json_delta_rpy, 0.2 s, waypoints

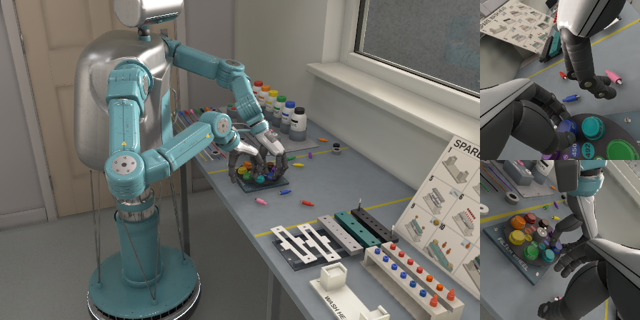R 410 -268 73, 0 -1 -100, 87 50 -1, 54, tips 15 12 125, 24 81 126, 6 82 125. L 499 -191 44, 0 0 -100, -82 57 0, 18, tips 15 -29 124, 24 -61 126, 6 -63 125. Base. Camera 388 -1457 725, 1 89 -45, 100 0 1

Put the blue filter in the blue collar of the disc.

{"right": {"position": {"x": -0.4, "y": 0.4, "z": 0.2}, "thumb": {"thumb_x": 0.1, "thumb_y": -0.3, "thumb_z": 0.0}, "index": {"index_x": 0.0, "index_y": 0.2, "index_z": 0.0}, "middle": {"middle_x": 0.0, "middle_y": 0.1, "middle_z": 0.0}}, "left": {"rotation": {"roll": 0.3, "pitch": 0.2, "yaw": 1.4}, "grip": 0.21, "thumb": {"thumb_x": 0.2, "thumb_y": 1.5, "thumb_z": 0.2}, "index": {"index_x": 0.1, "index_y": -1.1, "index_z": 0.0}, "middle": {"middle_x": 0.0, "middle_y": -1.5, "middle_z": -0.2}}, "base": {"forward": 0.1, "left": -0.2, "turn_left": 0.0}}
